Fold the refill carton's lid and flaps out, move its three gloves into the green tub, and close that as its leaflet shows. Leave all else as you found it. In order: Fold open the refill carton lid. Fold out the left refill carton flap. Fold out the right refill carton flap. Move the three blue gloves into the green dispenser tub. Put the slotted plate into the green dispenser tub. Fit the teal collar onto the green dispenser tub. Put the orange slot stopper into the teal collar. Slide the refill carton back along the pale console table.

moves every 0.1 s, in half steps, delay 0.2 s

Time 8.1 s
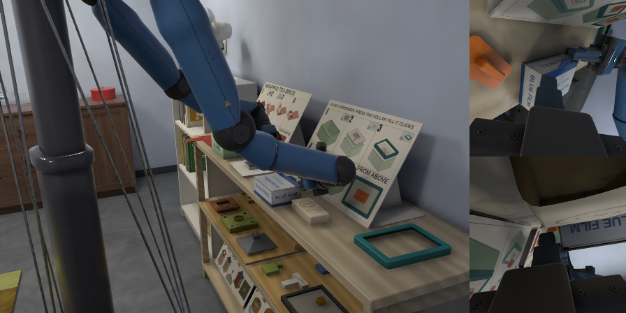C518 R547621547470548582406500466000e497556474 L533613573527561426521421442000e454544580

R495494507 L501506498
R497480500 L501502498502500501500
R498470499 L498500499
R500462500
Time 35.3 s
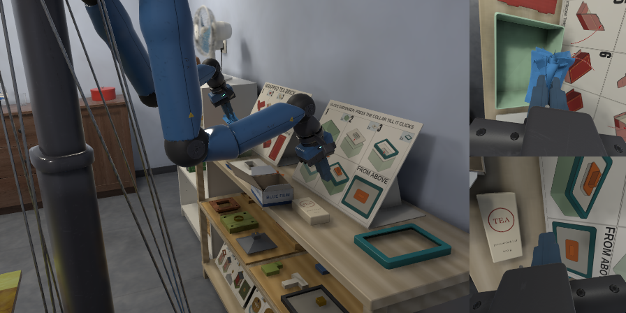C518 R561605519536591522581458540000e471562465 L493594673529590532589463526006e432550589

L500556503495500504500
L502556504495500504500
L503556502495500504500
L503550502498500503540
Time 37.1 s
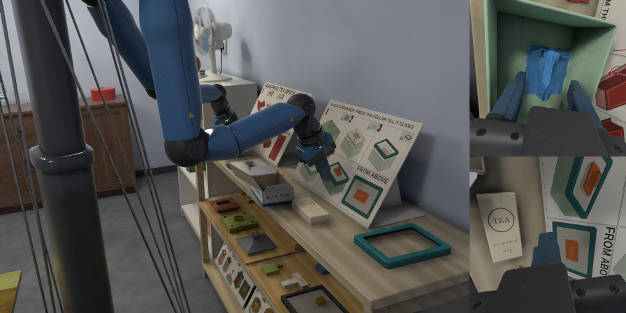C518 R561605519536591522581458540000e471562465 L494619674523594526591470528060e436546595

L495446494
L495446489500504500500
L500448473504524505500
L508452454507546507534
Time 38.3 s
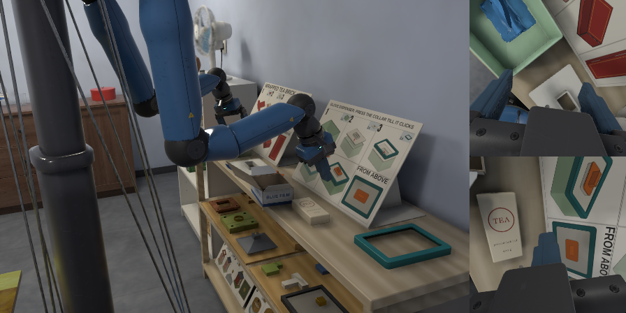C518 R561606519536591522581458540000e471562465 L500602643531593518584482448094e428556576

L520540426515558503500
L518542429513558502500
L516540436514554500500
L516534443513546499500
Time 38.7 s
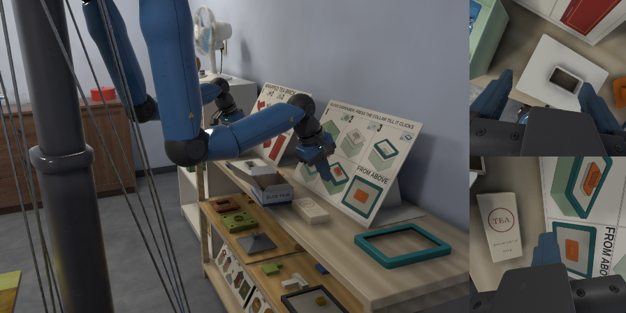C518 R561606519536591522581458540000e471562465 L505609626535593513553492415094e424559567

L510520465507526500500
hold
hold
L499500502500500500500
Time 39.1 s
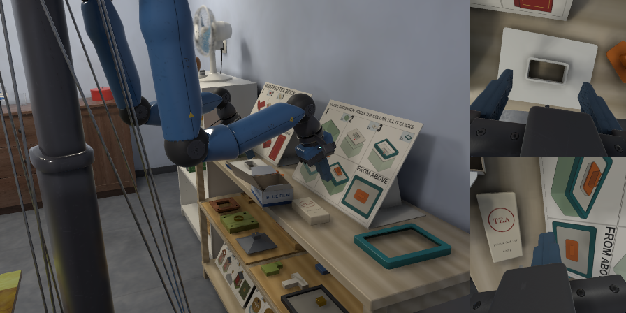C518 R561605519536591522581458540000e471562465 L508615616538592511528500404094e421560563

hold
L500502500
L506518502500498500500
L511536505
L514542505500498500500
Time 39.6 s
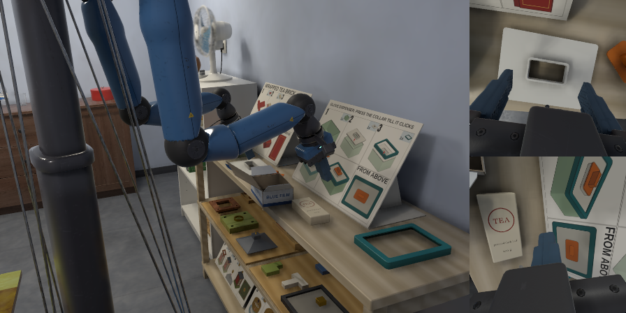C518 R561606519536591522581458540000e471562465 L508616616538592511528500404094e421560563

L515536506
L511526505
L504516501
L501506498
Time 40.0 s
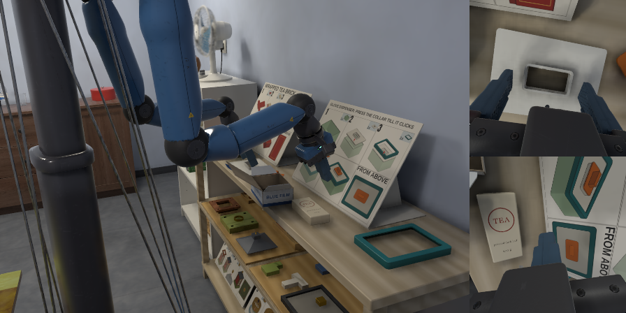C518 R561606519536591522581458540000e471562465 L511624618537592511529500404094e424559565

L498502499
hold
L500500500500500500460
L500500500500500500460
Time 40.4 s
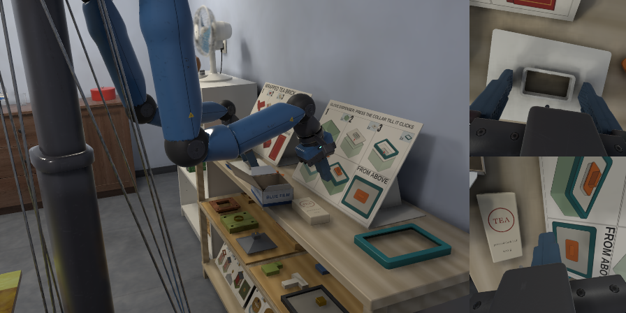C518 R561605519536591522581458540000e471562465 L512627618538592511529500404094e425559565

L500498500500500500460
L500498500500500500460
L500500500500500500460
L500500500500500500490
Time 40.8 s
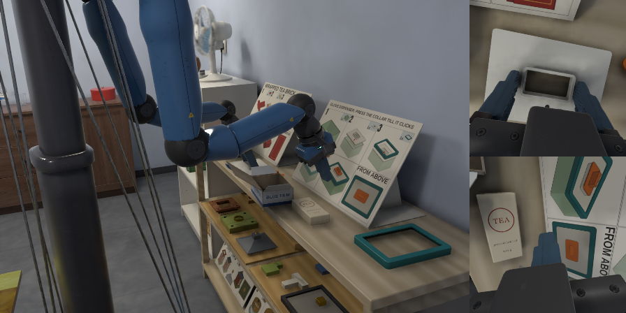C518 R561606519536591522581458540000e471562465 L512627618538592511529500404072e425559565

L500500500500500500490
L500500500500500500490
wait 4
L500484500
L498466503
L494448515500498500500
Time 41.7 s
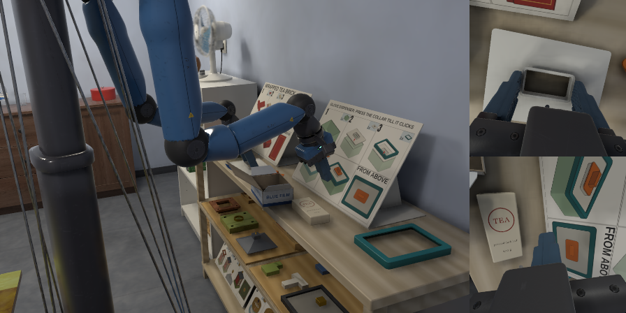C518 R561606519536591522581458540000e471562465 L512627618537592511529500404071e425559565

L490436532
L485428546
L480428557
L477436567500498500500
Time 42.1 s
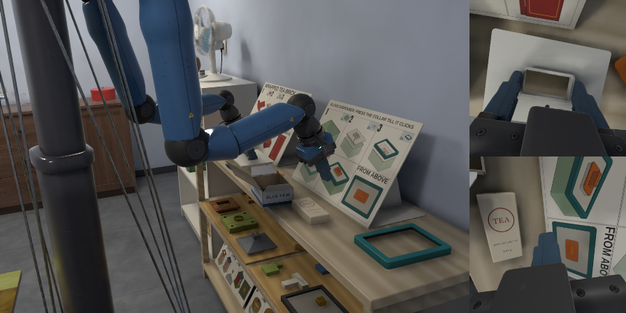C518 R561606519536591522581458540000e471562465 L510616621538592511530500405071e425559566

L475446573
L472460581502498501500
L470474587
L469486588500498500500
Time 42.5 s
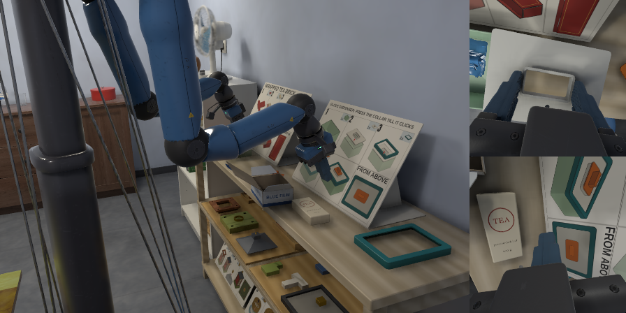C518 R561606519536591522581458540000e471562465 L505602636538592512530500405071e427557573

L468494590
L468496590500498500500
L468496587
L473492576502498501500
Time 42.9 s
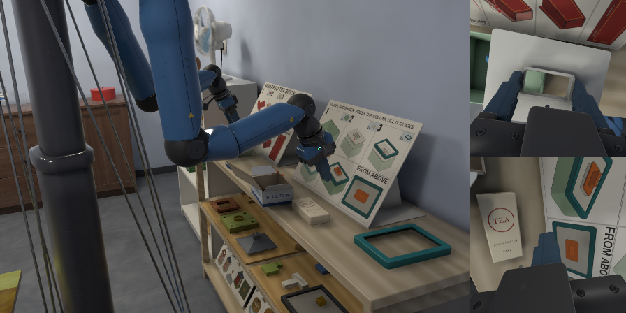C518 R561606519536591522581458540000e471562465 L499598655537592512531500405071e430553584

L479488561
L487492532500498500500
hold
hold
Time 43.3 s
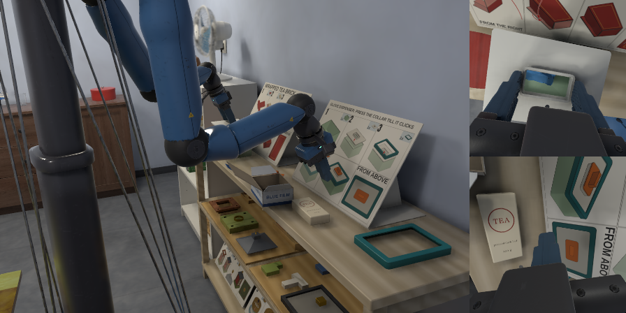C518 R561606519536591522581458540000e471562465 L493597673537592512533500405071e432547596

hold
L500498500
L500502500
L500522497494498505500
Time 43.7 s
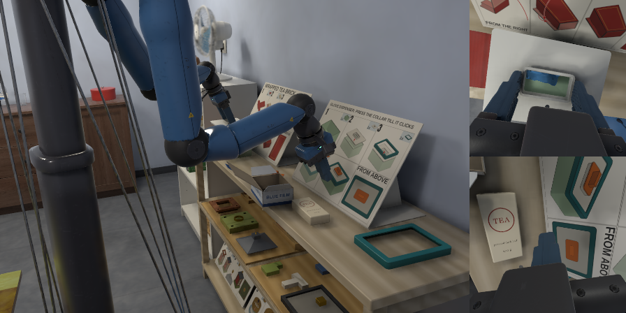C518 R561606519536591522581458540000e471562465 L492597674537592513533500406071e432546597

L499542494486498510500
L501540496490500507500
L501530498
L502514501
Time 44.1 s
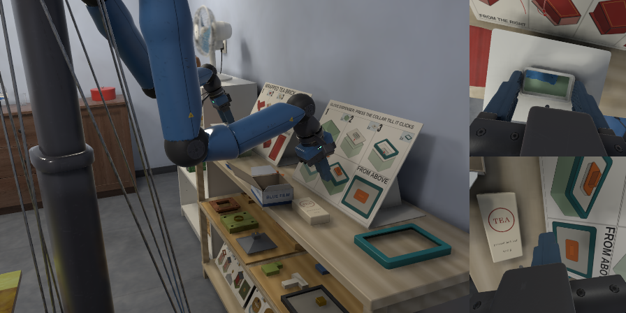C518 R561605519536591522581458540000e471562465 L492602673533594508534496406071e433544599

L502502504
L503498507
L503498507
L502502504504500498500
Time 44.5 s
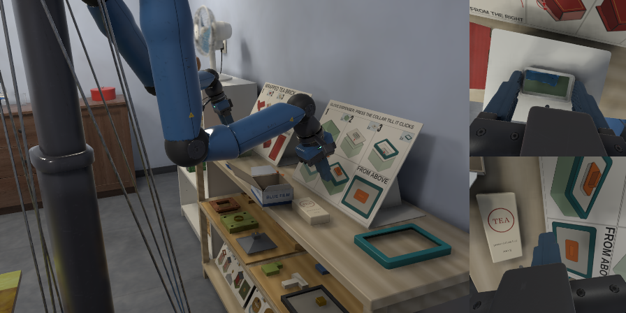C518 R561606519536591522581458540000e471562465 L493606673532595507534495406071e434543600

L500508500508500496500
L497508498510500493500
L497506498510500493500
L500508497
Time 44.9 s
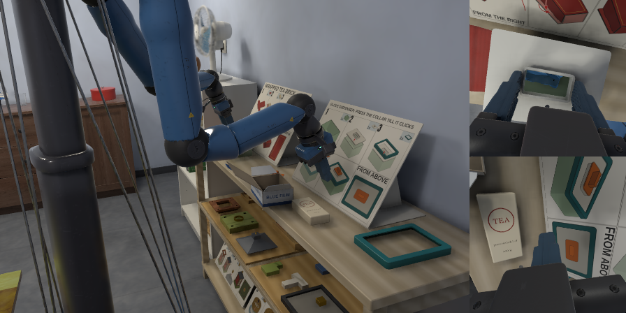C518 R561606519536591522581458540000e471562465 L493607674533594509534497406071e434544600

L500510497
hold
hold
L498500499
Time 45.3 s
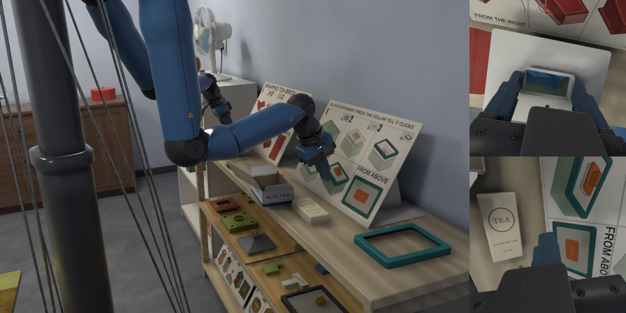C518 R560605519536591522581458540000e471562465 L493608674537592513534500406071e432546597

L498498499502500501516
hold
hold
hold
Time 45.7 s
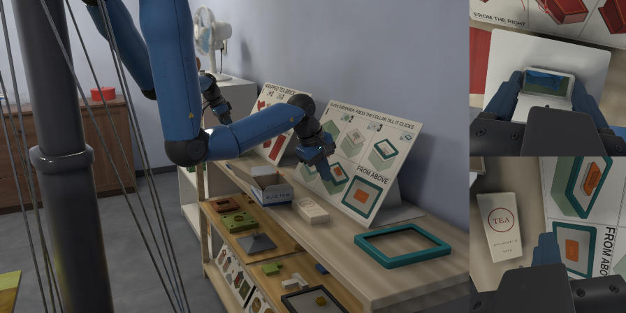C518 R561606519536591522581458540000e471562465 L493608674537592513534500406071e432546597

hold
hold
R502500494500504500540 L500496500
R515504469507522505540 L497478500
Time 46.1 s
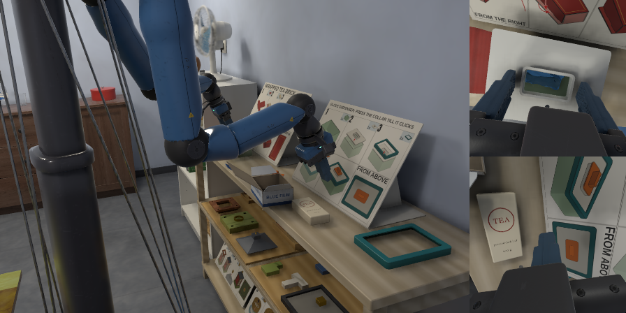C518 R561605519536591522581458540000e471562465 L493608674536592514534501406087e432546597

R530508440515542510540 L493464495500498500500
R537512423516550512540 L485470477503490502500
R539512420516552512540 L477484457508480506500
R539512420516554512540 L470500442511474505500
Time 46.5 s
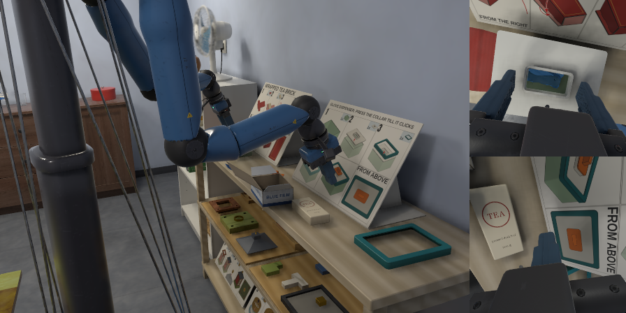C518 R564607513536591521588459523000e471562465 L492604674536592514534501406087e431547596

R538510422517554510540 L467514435514472505500
R538510422517554510540 L471518438512474504500
R538510422517554510530 L477514449510480503500
R538512422516554509500 L487508474506488502500
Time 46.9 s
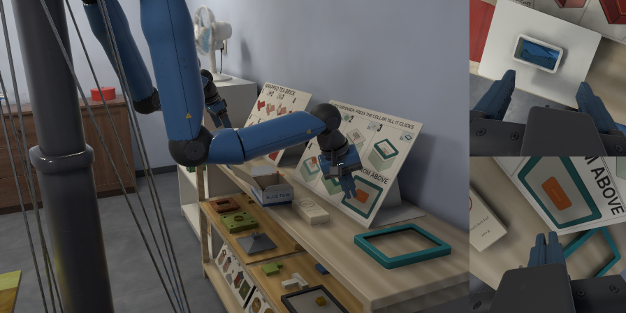C518 R573609495536591519592467481012e474562465 L486603662529592527550510414087e425556579

R538512422516554509500
R539512424516554509500
R539510424516554509500
R538510422517554507500
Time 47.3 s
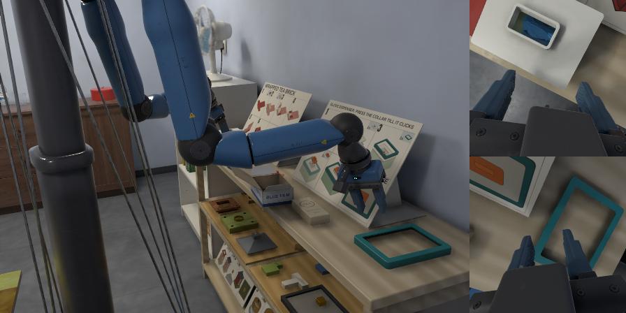C518 R581612477537592516578479440042e480561464 L483605655525590535559514420087e421559571

R537510423517552507500
R534510428515548506500
R527508441513540506500
R516504467508524503500
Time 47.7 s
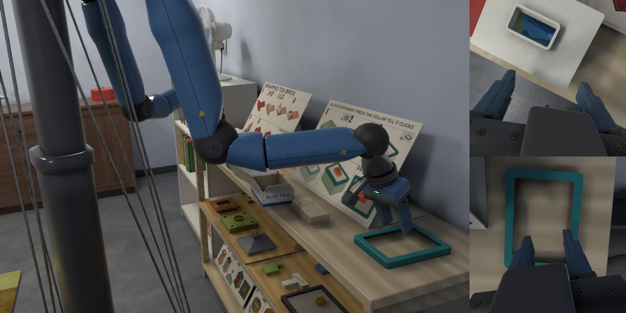C518 R590615460537592513547494412042e489559461 L483605655525591534558514420087e421559571

hold
hold
hold
L498500499
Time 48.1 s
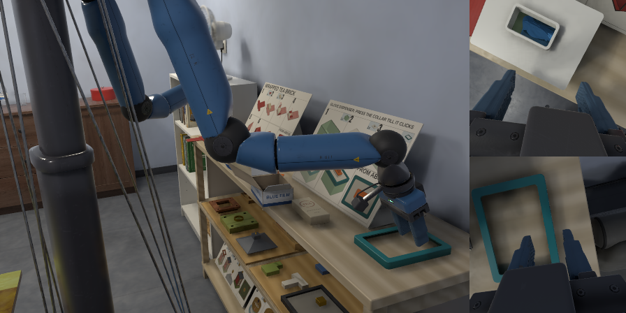C518 R594616452537592512529501404042e493558459 L483605655525591534558514420087e421559571

hold
hold
R498500499 L500500497
hold
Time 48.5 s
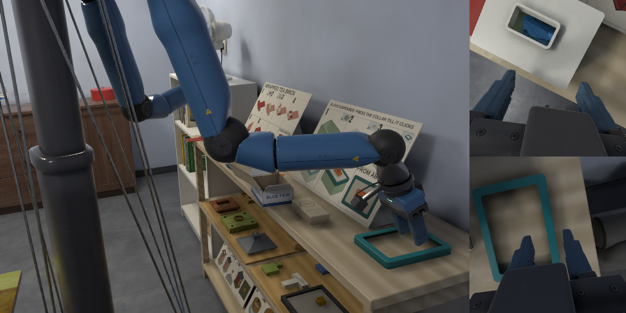C518 R594616452537592512530501404042e493558459 L482605655525591534558514420087e421559571

hold
hold
R512516501
R523534502497498500500
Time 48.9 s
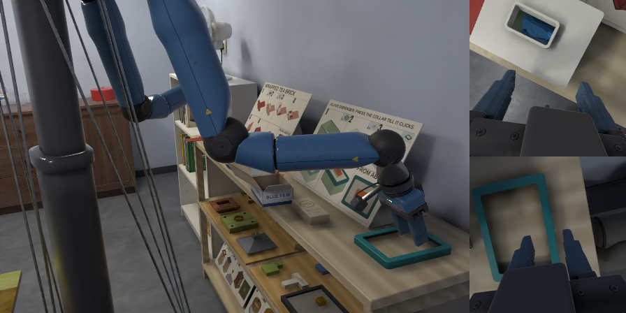C518 R593616452537592512530501404042e493558459 L482605655525591534558514420087e420559571

R527540504
R522538503500500500500
R512528504
R503516502
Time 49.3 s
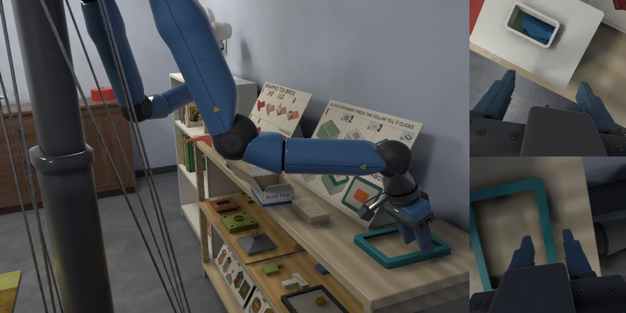C518 R598623452537592511530500405042e498557458 L482605655525591534558514420087e420559571

R500506500
R500500500
hold
R500500500500500500460
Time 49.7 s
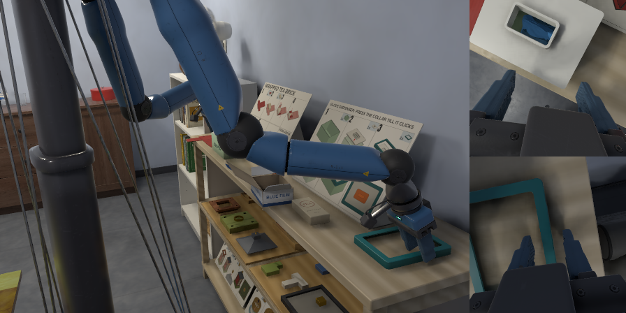C518 R599626453537592512530500405042e500556458 L482605655525591534558514420087e420559571

R500500500500500500460
R500500500500500500460
hold
hold
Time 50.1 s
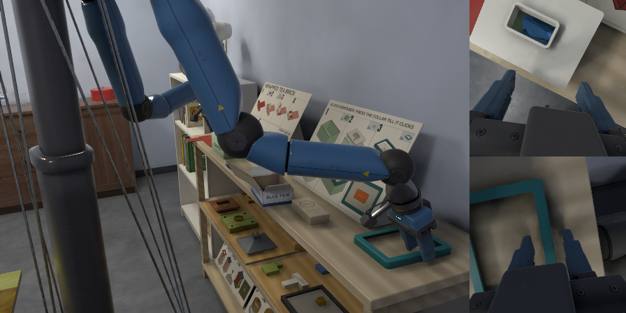C518 R599627453537592512530500405042e500556458 L483605655525591534558514420087e420559571

R500498500500500500468
hold
hold
hold
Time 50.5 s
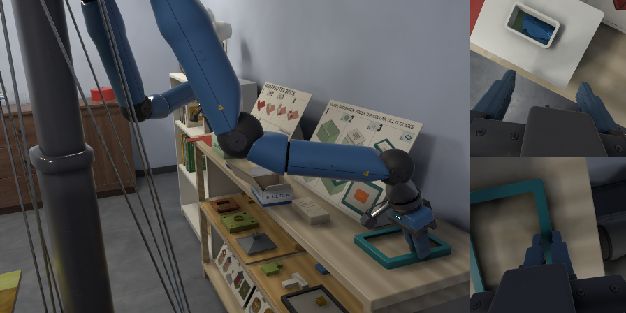C518 R599626453537592512530500405014e500556458 L482605655525591534558514420087e420559571

hold
R500484500 L500470503
R500464500500496497500 L502446504
R500444500493478490500 L500460503
R502428501487458484500 L500488500498502499500
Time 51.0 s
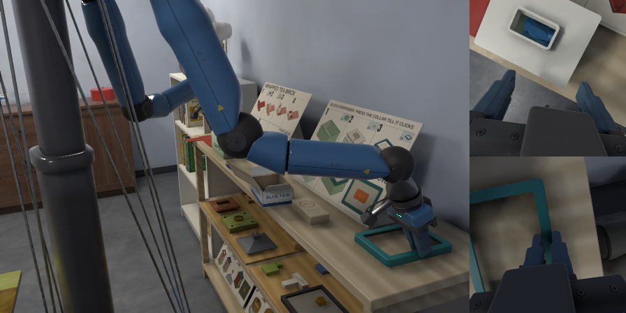C518 R599624453537592512531500405014e500556458 L483601655525590535558514420087e421559571

R502420501481448482500 L500498500
R500418503478444482500 L500500500500500500500
R496420509477444484500 L500500500
R492424519476446485500
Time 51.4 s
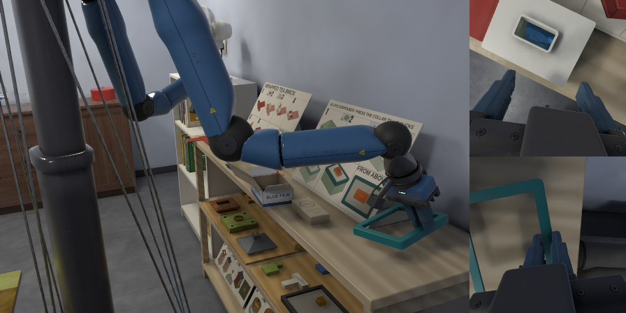C518 R600608453544589514559484421014e495557459 L483598655526591534558514420087e421558572

R481438538475446487500
R471454555474446489500
R464474565471446492500
R459488569471444496500
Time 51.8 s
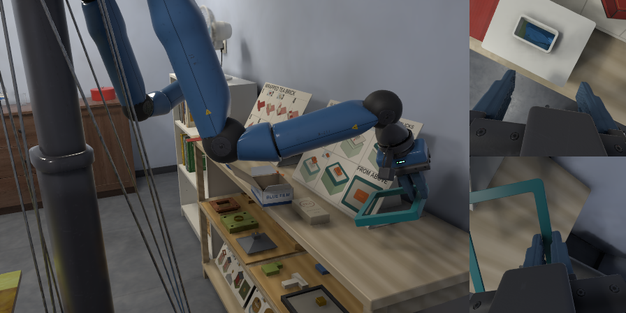C518 R596593459547587517582464456014e492558460 L483598655525591534558514420087e421558572

R459496569471444499500
R459500572474448502500
R455498578483464500500
R450494585492482501500
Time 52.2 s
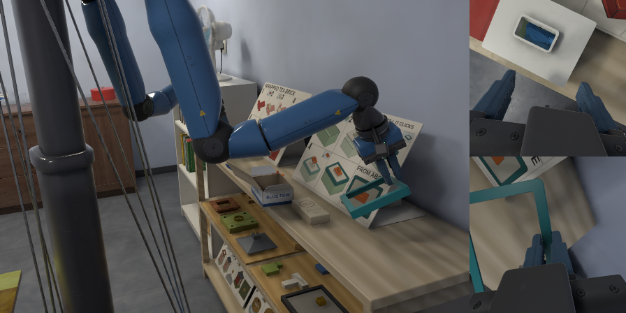C518 R587590475542589516590457503014e486560463 L483598655525591534558514420087e421558572

R449486589
R449478589
R457470575
R467468557
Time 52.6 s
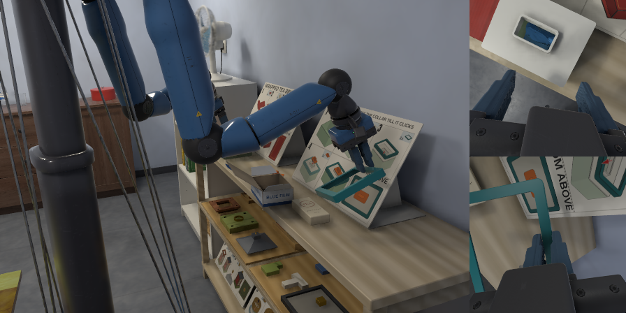C518 R577588494540591515589458518014e481561466 L483598655525591534558514420087e421558572

R482480532
hold
hold
R501498498 L498498499
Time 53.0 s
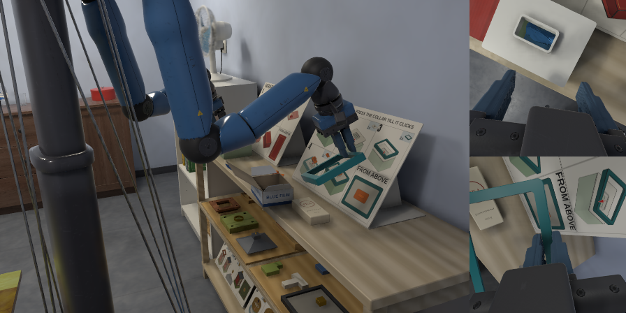C518 R571583504540591515589458517014e479561468 L483598655525591534558514420087e421558572

R500498500500498500500
B502505501
B506515504
B511525507
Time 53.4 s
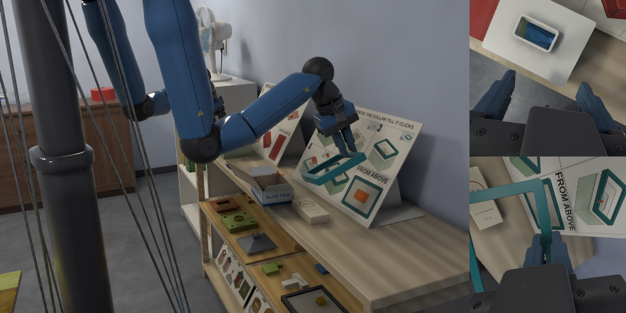C518 R571583504539591516589458518014e479561468 L483598655525591534558514420087e421558572

B515534509
B518542511
B520549512
B522554514
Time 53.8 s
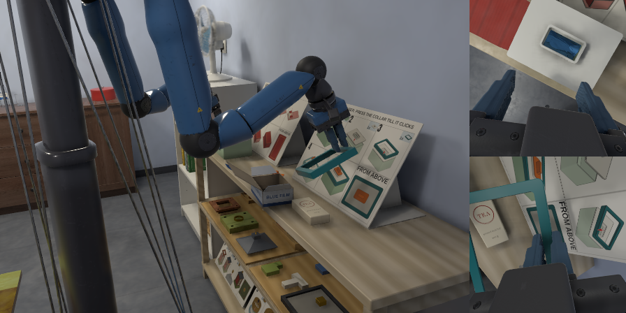C518 R568583520539591517589458520014e478561480 L477597669524590535560514421087e418559582

B524558515
B525559515
B524559515
B523557515
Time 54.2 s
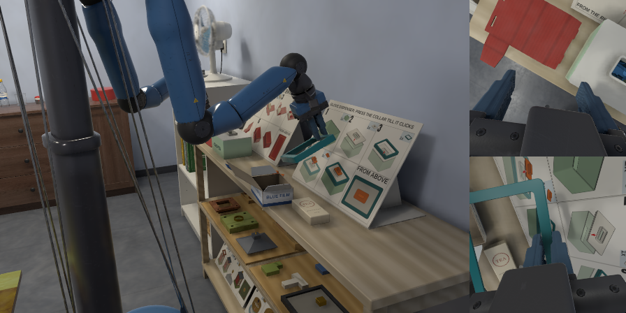C518 R561583553538591518588458524014e473561507 L463598698523591536563514424087e408559607

B522553514
B521548513
B518542511
B514533508
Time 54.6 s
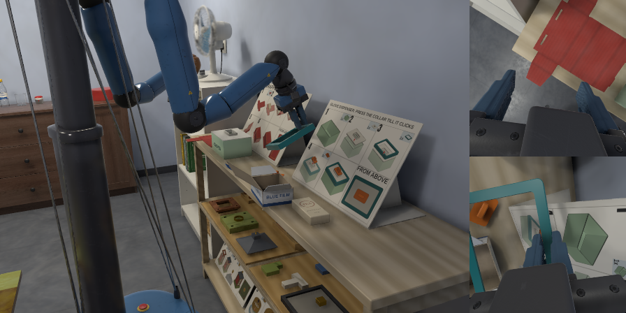C518 R552583587537591520586458528014e466561536 L448598727521591536567514427087e398558634

B510524506
B506514504
hold
hold
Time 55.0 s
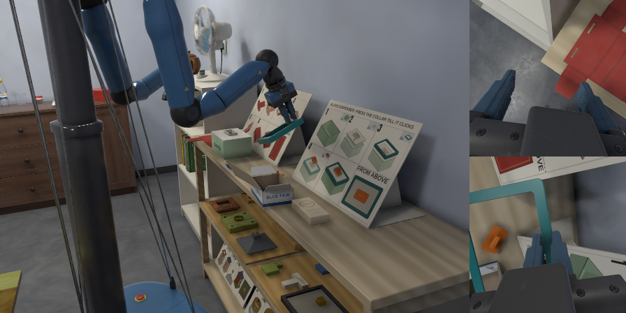C518 R547583604537591520586458530014e462561554 L439598742521591537568513428087e390558649

hold
hold
hold
hold
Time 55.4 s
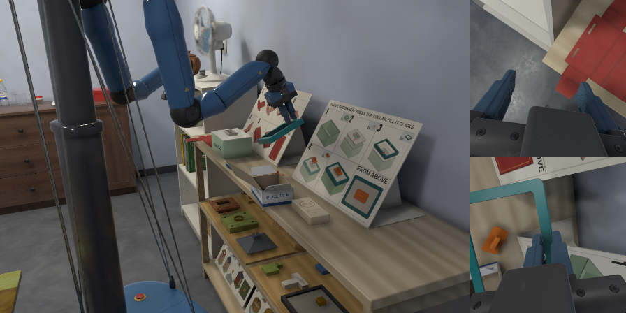C518 R547583603537591521586458530014e461561555 L440597741520591537568514428087e390558650

hold
hold
hold
hold
